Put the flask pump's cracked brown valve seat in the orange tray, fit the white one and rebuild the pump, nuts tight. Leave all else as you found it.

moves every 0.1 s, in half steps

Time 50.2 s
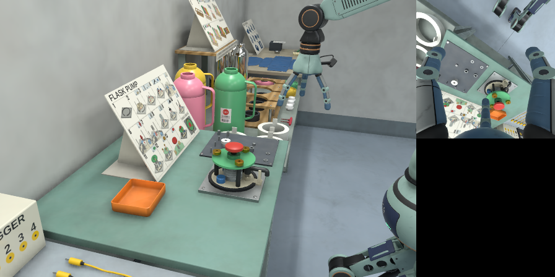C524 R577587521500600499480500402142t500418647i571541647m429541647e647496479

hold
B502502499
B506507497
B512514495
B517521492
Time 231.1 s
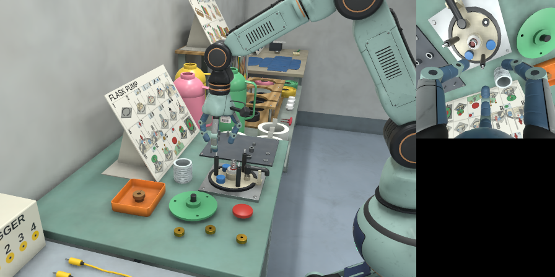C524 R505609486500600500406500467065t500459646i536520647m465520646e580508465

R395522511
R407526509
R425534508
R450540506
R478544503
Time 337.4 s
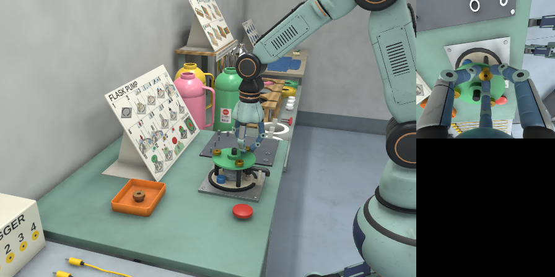C524 R530616494500600500549500413021t500482646i516508646m483511647e593502464

R500500500500618500500t500509496i488495495m512491494
R500500500500618500500t500510495i487494493m513490493
R500500500500618500500i486494493
R500500500500618500500
R500500500500618502500m513489493
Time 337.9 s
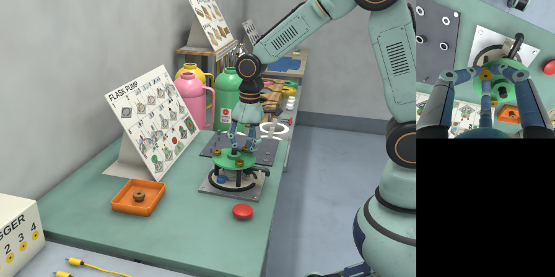C524 R530616494500600500444500417020t500483646i516508646m484510646e593502464

R500500502498618502500
R500500502498618500500
R500500500500620500500
R500500500500618500500
R500500500500618502500
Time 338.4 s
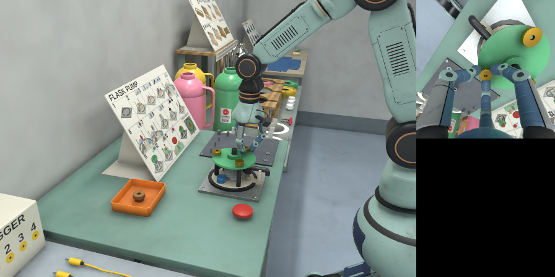C524 R530616494500600500400500502020t500483646i516508646m484510647e593502464

R500500500500620502500
R500500500498618502500i485496493m512489493
R500500500498618500500
R502500500500618500500
R502500500500616500500
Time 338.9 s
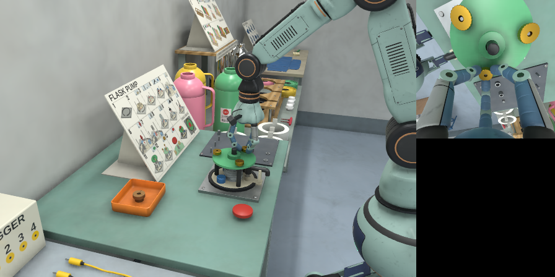C524 R530617494500600500469500595020t500482646i516509646m484510647e593502464

R502500500500616502500
R502500500500618502500
R502500500500620500500
R502500500498620500500
R502500500500618502500
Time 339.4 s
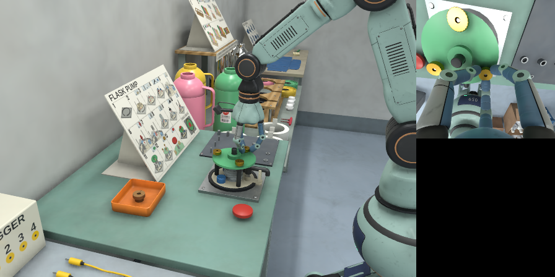C524 R530617494500600500571500570020t500482646i516509646m484510646e593502464

R502500500500620502500t500508497i489496495m508491495
R502500498500618500500t500503499i496499499m503497499
R500500498498602500500t500499500i501501500m499501500
R500496498500520500500t500497500i503502500m497502500
R500494500500432500500m497502500
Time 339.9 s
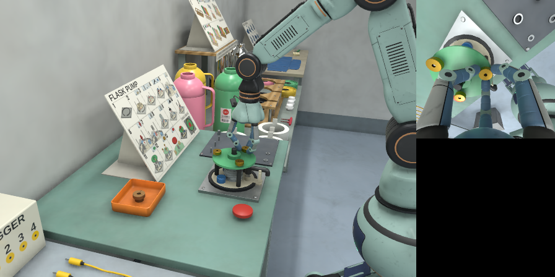C524 R530616494500600500600500492023t500480647i517509647m483510647e593502464

R500494500500390500500
R500494500502382500500
R500494500502382500500t500499500i501501500
R500496500500382498500
R500498502500380498500
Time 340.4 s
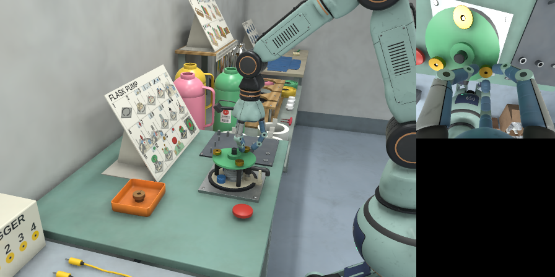C524 R530615494500600500549500587029t500478647i519511646m481512647e594502464

R500500500500382500500
R500500500500382500500m499500500
R500500500500384500500
R500500500500382498500
R500500500502382498500
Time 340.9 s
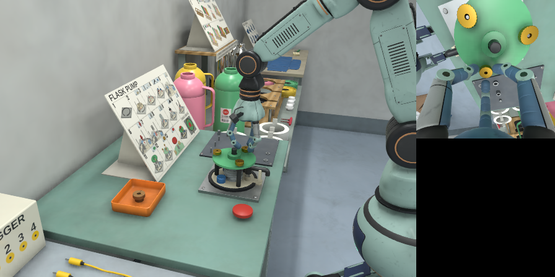C524 R530615494500600500453500588029t500478647i520511646m480512647e594501464

R500500500500382500500
R500500500500380500500
R500500500500382500500
R500500500500384498500
R500500500502384498500
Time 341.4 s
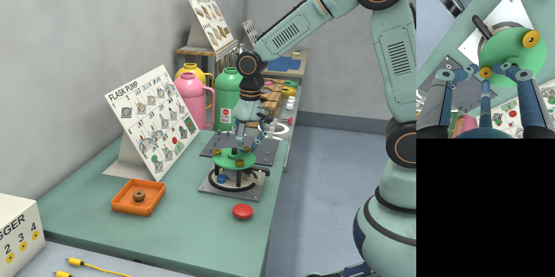C524 R530615494500600500401500486029t500478647i520511646m480512647e594502464

R500500500502382500500
R500500500500380500500
R500500500500380498500
R500502500500382498500
R500504500500382500500
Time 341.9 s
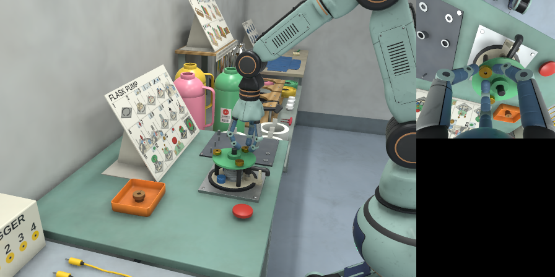C524 R530615494500600500459500409029t500478647i520511646m480512647e594502464

R500506500502384500500
R500506500502382500500t500505500i496498500m505497500
R500506500500382500500
R500506500500398500500t500505500i496498500m500501500
R500504500500482500500t500501500i496497500
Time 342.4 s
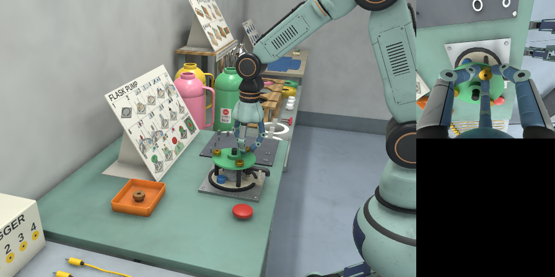C524 R530616494500600500568500427023t500481647i517510647m481510648e593502464

R502502500500568500500t500504498i497498498m507497497
R500500498500610500500t500508496i493496496m512493495
R500500498500620500500t500511495i487495493m516489492
R500500500500620500500t500511495
R500500500500618500500i486495494m513489493
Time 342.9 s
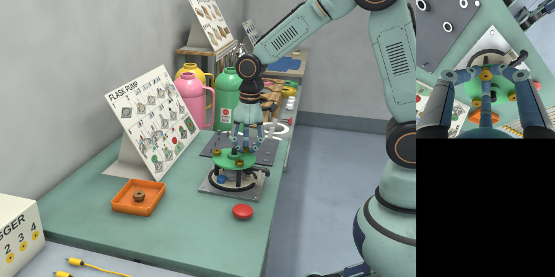C524 R530617494500600500485500401020t500483646i516508646m484511646e593502464

R500500500500618502500
R500498502500618502500m513488493
R500498502498618500500
R498500502498618500500
R500500500500618502500
